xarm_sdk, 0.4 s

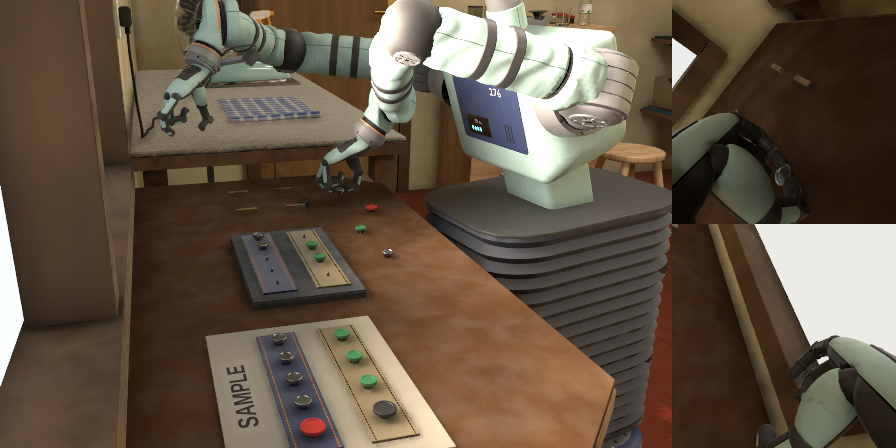R 679 -136 164, 0 0 -100, 91 42 0, 34, tips 12 8 93, 13 71 94, 6 36 62. L 403 -118 25, 0 0 -100, -97 26 0, 6, tips 15 -25 90, 15 -51 91, 6 -37 58. Base. Camera 926 990 406, -40 -85 -34, -91 42 0
right.set_servo_cartesian([679.3, -136.3, 164.1, 179.8, 0.0, 114.6])
right.set_gripper_position(354)
right.move_thumb(12.2, 7.5, 92.9)
right.move_index(12.5, 71.2, 93.6)
right.move_middle(5.6, 36.1, 62.4)
left.set_servo_cartesian([402.7, -118.3, 25.3, 179.9, -0.2, -105.1])
left.set_gripper_position(66)
left.move_thumb(15.0, -25.1, 89.9)
left.move_index(15.0, -51.2, 91.2)
left.move_middle(5.5, -36.7, 58.0)
base.move(0.0, 0.0, 0.0)

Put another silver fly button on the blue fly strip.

right.set_servo_cartesian([679.2, -136.4, 164.1, 179.8, 0.0, 114.5])
right.set_gripper_position(357)
right.move_thumb(12.3, 7.4, 92.9)
right.move_index(12.2, 71.8, 93.9)
right.move_middle(5.6, 36.1, 62.5)
left.set_servo_cartesian([434.7, -83.6, 51.7, 179.9, -0.2, -105.1])
left.set_gripper_position(44)
left.move_thumb(14.8, -26.6, 88.8)
left.move_index(15.4, -49.2, 91.2)
left.move_middle(5.5, -36.6, 57.0)
base.move(-0.1, 0.1, 0.0)
